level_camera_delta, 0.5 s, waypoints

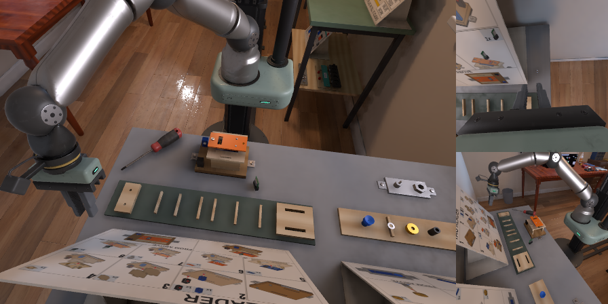R -282 493 208, 4 94 -33, -99 7 8, 18. Camera 1359, 2 80 59, 100 -3 0

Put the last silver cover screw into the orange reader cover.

R486547470496479508500
